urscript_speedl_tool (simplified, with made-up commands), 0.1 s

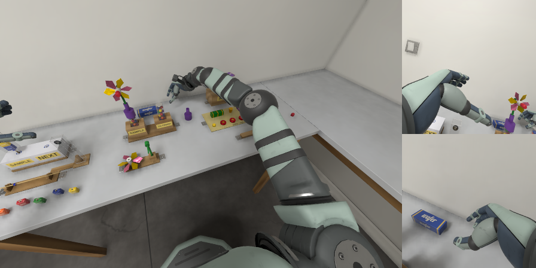R -148 405 596, -58 79 -22, -36 -1 93, 28, tips 13 11 105, 12 67 105, 5 37 63, -8 33 55. L -400 218 235, 51 26 82, 73 36 -58, 81, tips 13 10 103, 18 -89 104, 3 -89 105, -11 -90 102. Base. Head -20 48. Camera 473, 0 74 67, 100 0 0

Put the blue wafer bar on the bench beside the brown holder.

right: speedl(in_tool([0.133, 0.008, 0.114, 0.07, -0.01, -0.06]), a=5)
right: rq_move(164)
right: set_thumb([0.000, 0.000, 0.000])
right: set_index([0.000, 0.000, 0.000])
right: set_middle([0.000, 0.000, 0.000])
right: set_ring([0.000, 0.000, 0.000])
left: speedl(in_tool([-0.003, -0.002, -0.003, 0.00, 0.00, 0.00]), a=5)
left: rq_move(0)
left: set_thumb([0.000, 0.000, 0.000])
left: set_index([0.000, 0.000, 0.000])
left: set_middle([0.000, 0.000, 0.000])
left: set_ring([0.000, 0.000, 0.000])
set_base([0.000, 0.000, 0.00])
set_head([0.00, 0.00])
